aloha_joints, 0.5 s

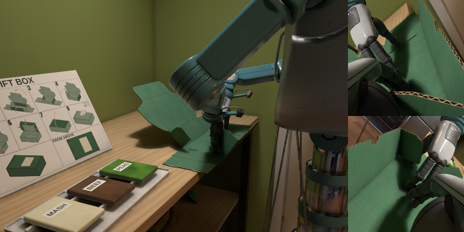R joints 39 28 -59 79 80 -63 -69, 403 -93 820, -1 2 -100, -14 99 2, 96, tips 14 -8 123, 21 106 124, 3 100 127. L joints 41 32 -82 101 33 -42 15, 358 26 816, 1 -2 -100, -49 87 -2, 63, tips 15 -7 124, 21 -85 125, 4 -84 125. Torso joints 397. Base. Camera -160 946 1181, 59 -77 -24, -80 -61 0
[0.718, 0.556, -1.429, 1.766, 0.574, -0.730, 0.268, 0.66, 0.015, -0.007, 0.124, 0.021, -0.085, 0.125, 0.004, -0.084, 0.125, 0.683, 0.492, -1.026, 1.380, 1.405, -1.093, -1.198, 1.00, 0.014, -0.008, 0.123, 0.021, 0.106, 0.124, 0.003, 0.100, 0.127, 0.397, 0.000, 0.000, 0.000]

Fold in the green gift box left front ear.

[0.708, 0.544, -1.438, 1.727, 0.567, -0.707, 0.255, 0.65, 0.016, -0.010, 0.124, 0.022, -0.086, 0.125, 0.005, -0.086, 0.126, 0.712, 0.516, -1.018, 1.444, 1.397, -1.134, -1.134, 1.00, 0.015, -0.011, 0.124, 0.021, 0.106, 0.124, 0.004, 0.105, 0.125, 0.397, 0.000, 0.000, 0.000]
